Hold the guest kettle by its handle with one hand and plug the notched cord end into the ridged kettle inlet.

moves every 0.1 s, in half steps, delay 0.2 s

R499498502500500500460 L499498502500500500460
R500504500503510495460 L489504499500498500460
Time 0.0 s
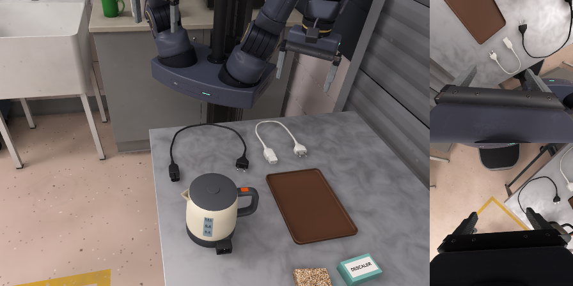C541 R463588472500600500588500453110e445530548 L559600424500600500412500547110e571533501

R500512494505524488460 L475510495500494500460
R500520485509542481460 L457520488500490500500
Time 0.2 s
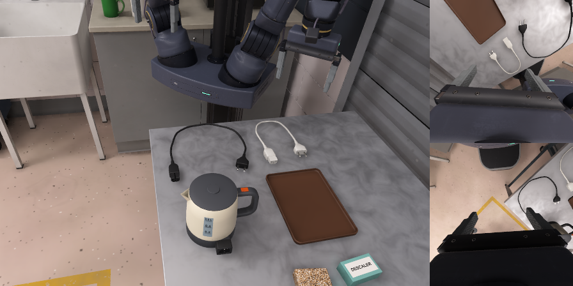C541 R463588472501600501587499450103e445530547 L558601423500600500412500547110e571533500

R502524480513558473460 L440528482500486500460
R503528476514566469500 L434532480500482500461
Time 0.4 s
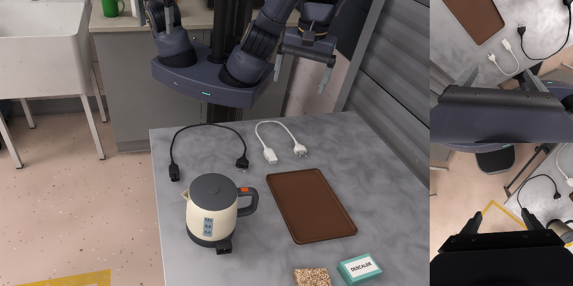C541 R463590470508600503579496438074e445531545 L554603422500600500410500544089e570533498

R503528474513566467500 L434532480498482501500
R503528474515566466500 L434532480498484501500
